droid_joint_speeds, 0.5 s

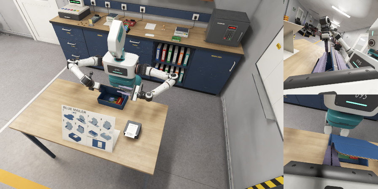R joints 114 21 -97 78 -41 111 -117, 371 -90 957, -50 2 -86, 0 100 2, 2. L joints 120 75 -120 113 9 56 -60, 384 118 1038, -4 -100 0, -82 3 58, 34. Torso joints 194. Base. Camera 1180 509 1952, -65 -16 -75, -27 96 3

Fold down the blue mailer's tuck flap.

[0.00, 0.00, 0.00, 0.00, 0.00, 0.00, 0.00, 1.00, 0.00, 0.00, 0.00, 0.00, 0.00, 0.00, 0.00, 1.00, 0.000, 0.000, 0.000, 0.000]
